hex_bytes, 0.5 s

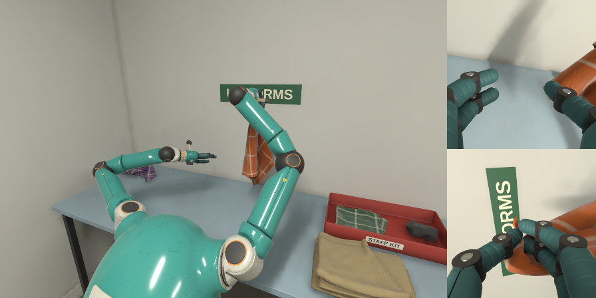R 162 148 1093, 48 21 85, -11 98 -18, 0, tips 0 -7 147, 12 5 148, -12 4 148. L -82 443 1185, 81 29 51, 59 -45 -67, 50, tips 0 34 145, 12 -33 147, -12 -33 147. Base. Camera 735, -1 32 95, 100 3 0

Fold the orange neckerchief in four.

800800800800800800FFB80080080080080080080080080083A9047755528D1B0A9AA800800800800800800800800800800800800
